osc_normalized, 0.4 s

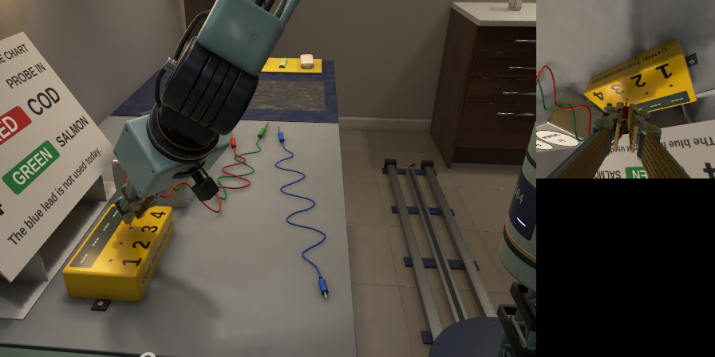R 897 294 105, 52 -40 -76, 61 79 0, 10. Base. Camera 607 932 526, 9 -87 -48, -100 -10 -1

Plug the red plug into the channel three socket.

[-0.001, 0.001, -0.058, 0.000, 0.000, 0.000, 1.00, 0.000, 0.000, 0.000]
